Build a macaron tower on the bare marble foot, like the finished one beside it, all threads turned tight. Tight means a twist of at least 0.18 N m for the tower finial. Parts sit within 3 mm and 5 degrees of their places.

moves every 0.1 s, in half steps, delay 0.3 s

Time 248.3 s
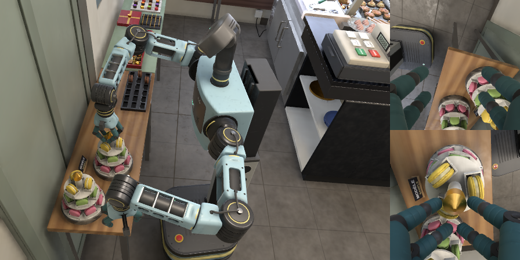C546 R446749468500600500599500484037t517473631i519526631m481516629r481484629e465685542 L473743381494598520404500472063t519540631i519460631m481460631r481540631e551701360

R510462603
R513476637
R516486660
R517490670
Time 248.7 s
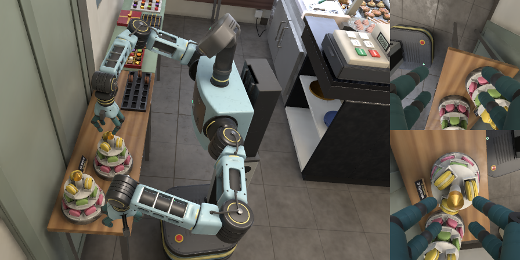C546 R446739476500600500599500484041t518471631i519529631m481527631r481473631e467681551 L473743381494598520404500472063t519540631i519460631m481460631r481540631e551701360

R517492666e559512641
R515494640
R514496607m500501500
R509498567
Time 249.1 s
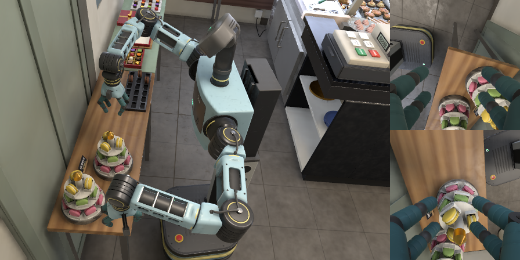C546 R448737502499600499599501484041t519471631i519529631m481528631r481472631e473682575 L473743381494598520404500472063t519540631i519460631m481460631r481540631e551701360

hold
hold
hold
R502500502502500500500
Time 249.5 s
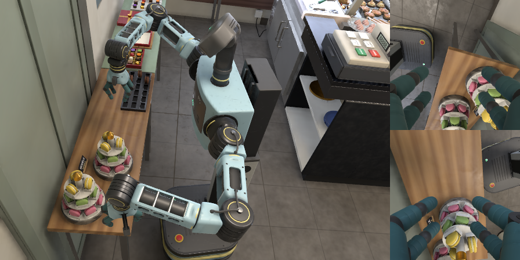C546 R450737516500600499599500484041t519471631i519529631m481528631r481472631e480684587 L473743381494598520404500472063t519540631i519460631m481460631r481540631e551701360

hold
hold
hold
hold
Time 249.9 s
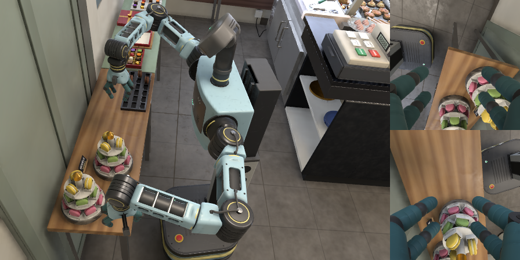C546 R450737516500600500599500484041t519471631i519529631m481528631r481472631e480684587 L473743381494598520404500472063t519540631i519460631m481460631r481540631e551701360

hold
hold
hold
hold
